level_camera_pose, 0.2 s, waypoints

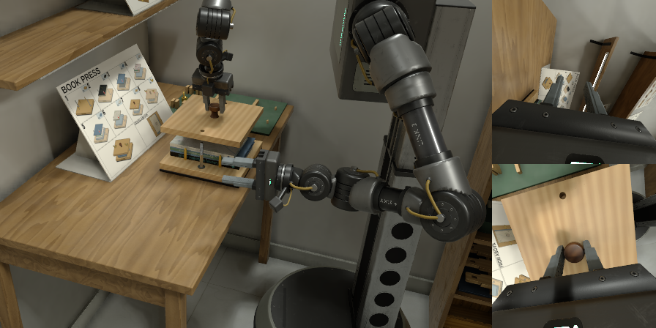R -54 677 1453, 8 96 27, 96 0 -30, 35. L -6 656 1063, -97 5 23, -5 -100 -1, 40. Base. Camera 854, 3 51 86, 100 -6 0
R486669613508596527596500470035 L498664516403505523495400499040 B500500500

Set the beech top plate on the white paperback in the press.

R486670609508596527596500471026 L499664516403505523495400499040
